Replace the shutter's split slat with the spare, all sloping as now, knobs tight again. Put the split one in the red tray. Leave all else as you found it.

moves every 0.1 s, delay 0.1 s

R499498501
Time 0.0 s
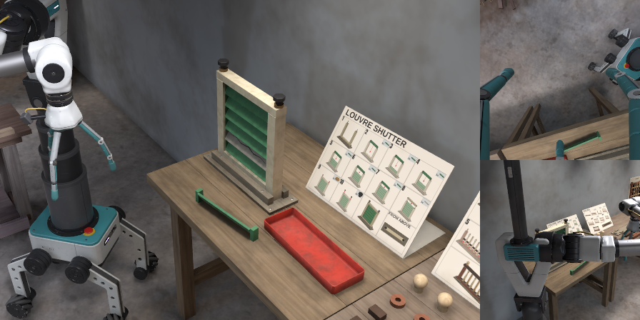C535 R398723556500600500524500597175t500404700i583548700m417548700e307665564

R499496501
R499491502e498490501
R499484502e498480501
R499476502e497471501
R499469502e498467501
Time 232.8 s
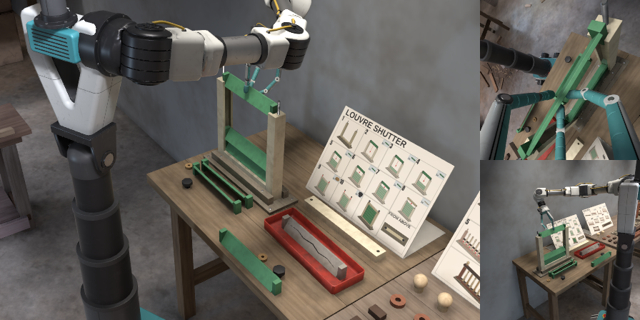C535 R510723664455584470570554547021t500483699i515509699m486509699e528655595

Rm499499500
hold
R497498499i500499500m499498500
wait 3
R495498497t500493501i507502501m493501500
R492498495501500499500t500488501i513505501m487505500
R490498494t500484500i520509500m481508499
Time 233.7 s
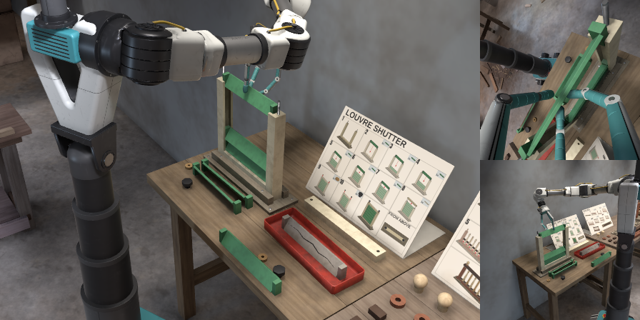C535 R510723664455584470570554547029t500479700i518511700m482511700e528655594

R489498493t500483500i523511499m478510499
R490499493500500499500t500483500i524512498m476511498
R490500494500500498500t500483500i522512497m476512497
R490500494t500483500i511507500m477512497
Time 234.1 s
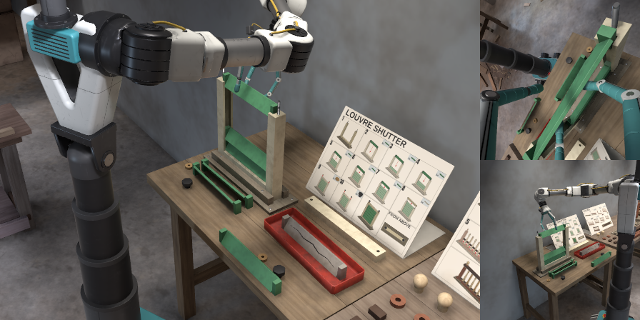C535 R507723662456585471570553548085t500457700i545525699m455525699e530655591

R490500494501499499500t500483500i507505501m481511498
R491501494501499499500t500483500i508505502m491506501
R490501494t500483500i514507501m497503503
R490501494501500499500t500483500i519508500m497503503
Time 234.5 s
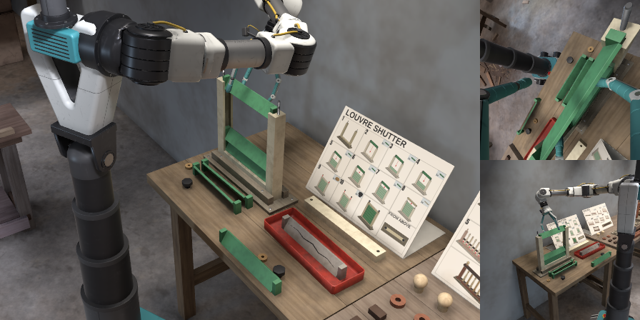C535 R504723661458586472571551549127t500435700i559536700m433538697e531656589

R491502494t500483500i522510498m492505502
R493509496500500499500t500487500i518508498m490504501
R496518498i503501500m492503501
R497530499i494497501m495501500
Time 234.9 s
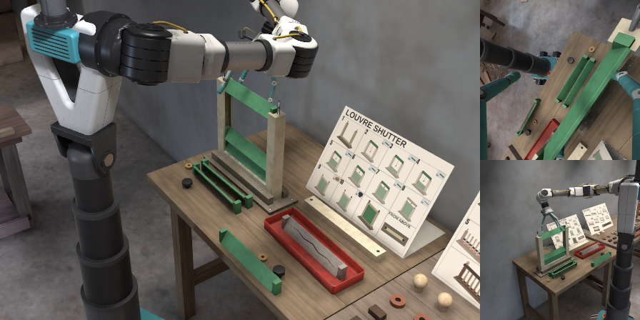C535 R502725659459587472571550549167t500414700i584548698m424545699e532657587

R499538500i491495502m499499500e493516503
R499543499i494497501m502498500e493516503
R499545500i498499501m503498500
R499545500i499499500m503499500
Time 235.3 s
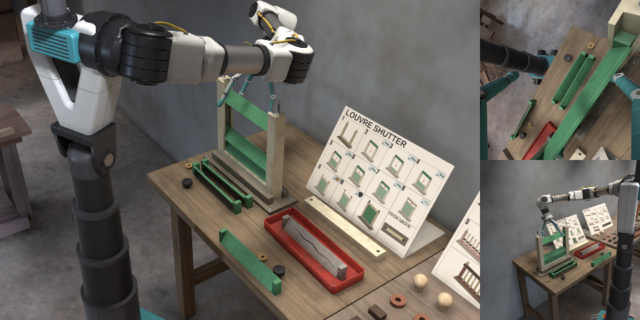C535 R502738659458586471571551549162t500413700i575543700m423544700e530662588

R499545500m502499500
R499542500
R499538499
R500528499
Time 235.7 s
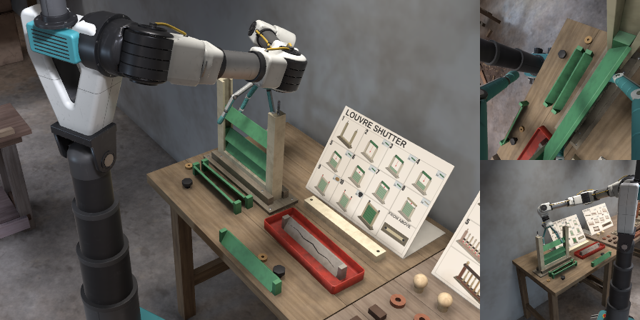C535 R502753660458586471571551549160t500413700i574543700m425544700e526668590

R500519500i501500500
R500511500
R500507501
hold
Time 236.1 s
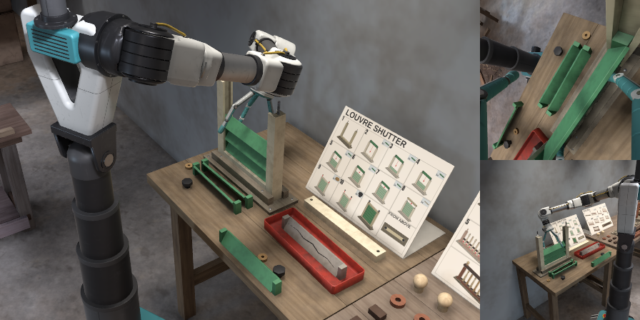C535 R503760660458586471571550549161t500413700i575544700m425544700e524672591

hold
hold
R498499499
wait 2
R501495501
R504489503
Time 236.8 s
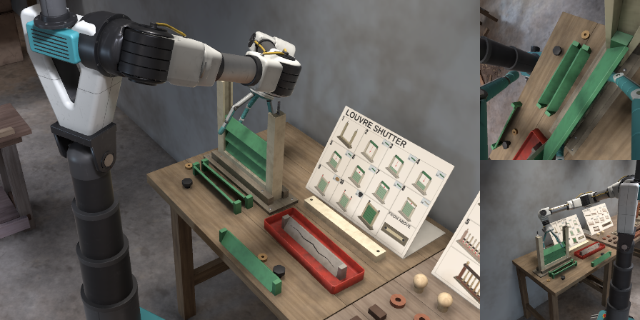C535 R503761660459586472571550549161t500413700i575543700m425543700e523673592

R508480506
R510472508t500501500i498499500m502499500
R507460505t500507500i493496500m507496500e506481503
R498453499t500511500i490494500m510494500e513478494
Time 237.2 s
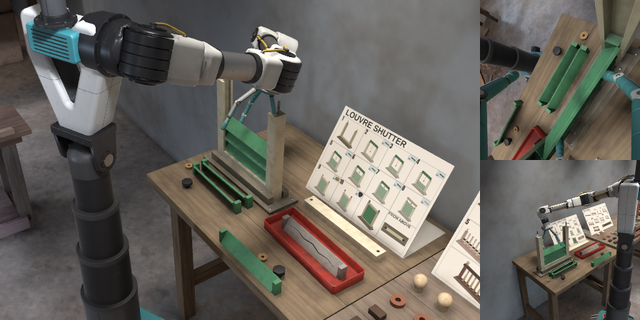C535 R506756662459587472571550549160t500413700i575543700m425543700e524670593

R480454486t500510500i490494500m510494500e521481480
R462462473t500510500i490494500m510494500
R450469464t500510500i490494500m510494500
R446474459t500510500i490494500m510494500
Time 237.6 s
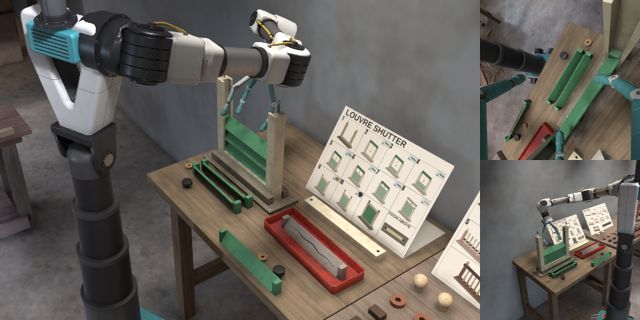C535 R501742659459587472572550549133t500426700i563536700m438536700e530664588

R450481453t500510499i490494500m510494500
R458490446t500510499i490494500m510494500
R473503440t500511500i489494500m510494500
R488516437t500513500i489494500m510494500e516504449
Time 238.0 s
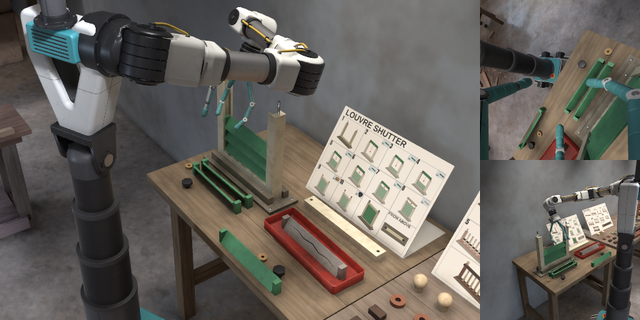C535 R485736644460587472572549549103t500440699i550528700m451528700e536664575

R503527439t500512500i489494500m510494500
R513534442t500512500i490494500m511494500
R520538445t500512500i490494500m511494500
R523540446t500512500i489494500m511494500
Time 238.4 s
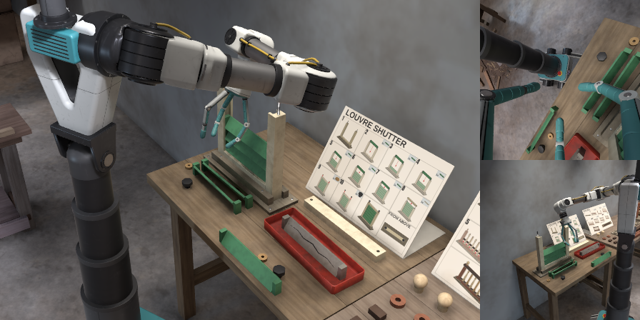C535 R484743624459587472572550549073t500455699i536521700m463521700e541666558

R524540446t500512500i489494500m511494500
R524540446t500512500i489494500m511494500
R524540446t500512500i490495500m510494500
R524540447t500505500i496497500m504497500
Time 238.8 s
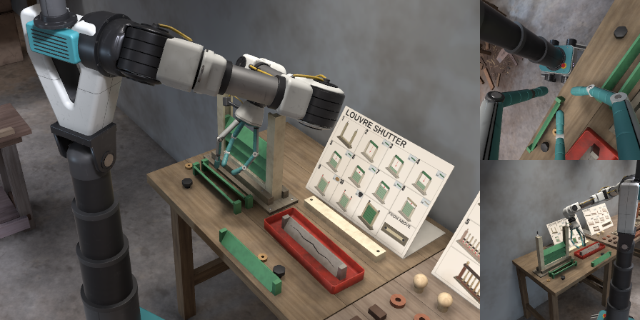C535 R492756607458586472571550549042t500471699i523513700m477513700e543667541

R525540447t500505500i497498500m503498500
R525540447t500503499i496497499m505497499
R524540446t500509497i489494496m511494496
R524539446t500501500i498499500m502499500e497494469
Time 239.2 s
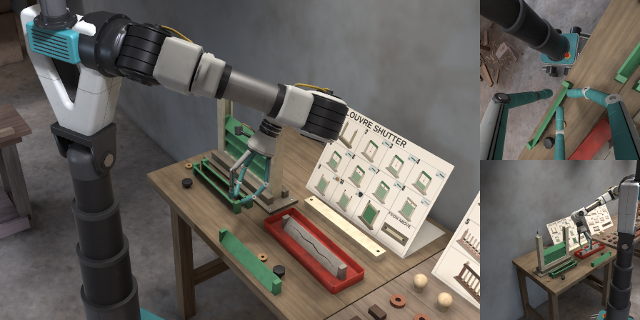C535 R501770589458586472571551549027t500479699i517510699m483509699e542666528

R524539447i503502501m496502501e497494474
R523537450
R519530460
R513521470
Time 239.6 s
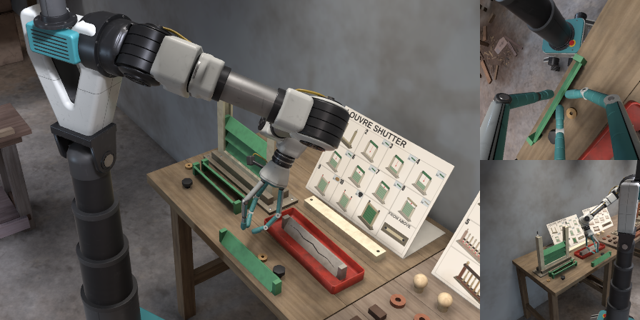C535 R509784572458586472571551549024t500481699i516509699m484509699e541665519

R506511483
hold
hold
R499499500
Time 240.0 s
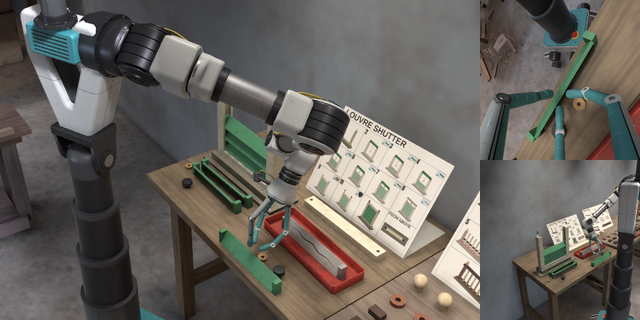C535 R513789564458586472571550549025t500481699i516509699m483509699e540665516

R499499500
hold
hold
hold
R499499501
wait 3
R498504499500499500500
R496511497501498500500
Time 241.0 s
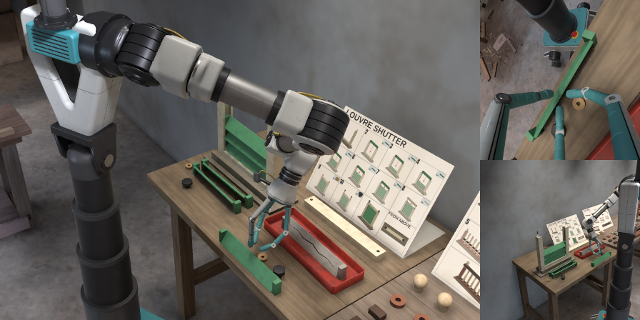C535 R513789564458586472571550549025t500481699i516509699m483509699e540665516

R491522494
R488528491500499499500
R488525491
R490517493
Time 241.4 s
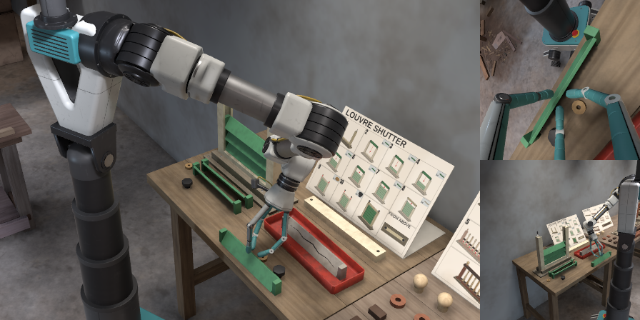C535 R511795563459587471570550550025t500481699i516509699m483509699e540668518

R494509496
hold
hold
Rt500502500i498499500m502499500
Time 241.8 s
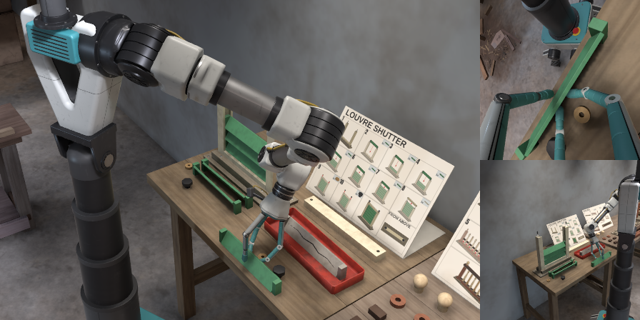C535 R509800561459587471571550550025t500481699i516509699m483509699e539671518

Rt500508500i493496500m507496500
Rt500501500i498499500m502499500
Rt500506498i492495497m509495497
Rt500503500i498499500m503499500
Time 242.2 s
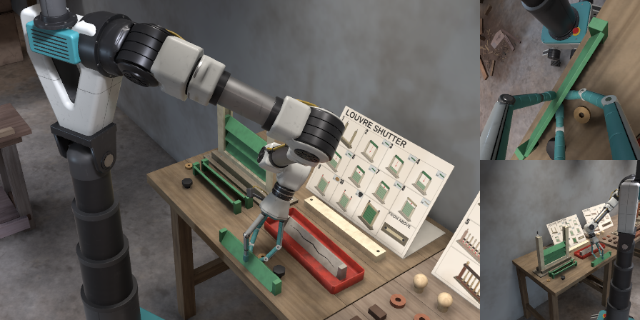C535 R509800561459587471571550550016t500485699i512507699m487507699e539671518

Rt500503501i497499501m503499501
Rt500496501i503502502m501499502
Rt500502499i497498499m503498499
Rt500512496i487492494m513492494
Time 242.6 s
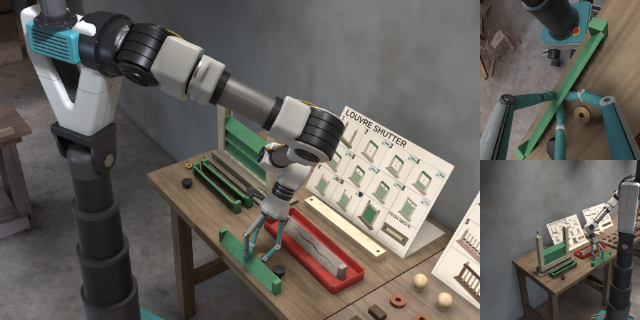C535 R509800561459587471571550550012t500485699i510506700m491506700e539671518

Rt500519494i479488491m519489491
Rt500517494i483489492m517489492
Ri486489493m515488492
hold
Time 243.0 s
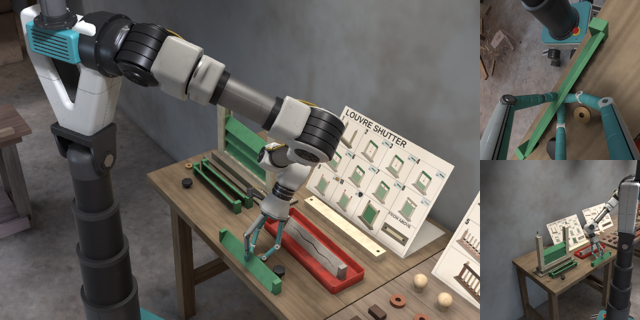C535 R509800561459587471571550550002t500490698i504505697m496504698e539671518

hold
R499492500
R499483500
R499469503
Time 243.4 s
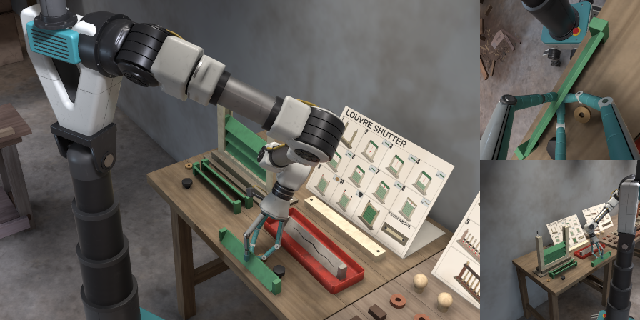C535 R509799561459587471571550550002t500490698i504504697m496504698e539671518

R498458508
R496450520501500500500i487488493
R495447531501500499500
R494449542502500499500m514487493
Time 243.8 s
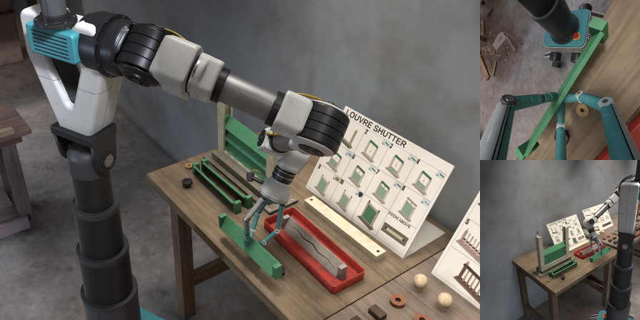C535 R509786565460587472571549551002t500490698i504504697m496504698e540665515

R493452548502500499500e506493516
R492454552502500499500e507494522
R493455553502500498500
R493455553502500498500
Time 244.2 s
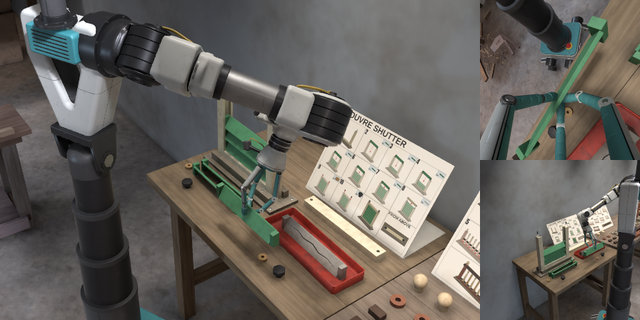C535 R507771581461589474572546552002t500489698i505504697m496504698e542662519

R493455553502501498500
R492455553
R493455553502501498500i488488494m513487493
R492456553502500498500
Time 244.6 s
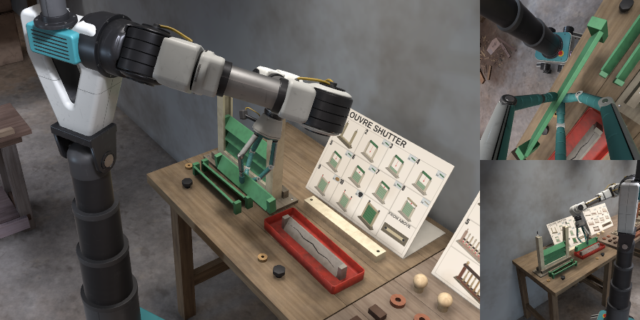C535 R505756599463590476573544552002t500489698i505504697m496504698e544661528

R493456553502500498500
R492455553502500498500
R493455553502500498500
R493455554503500498500t500516494i488487494m512486493
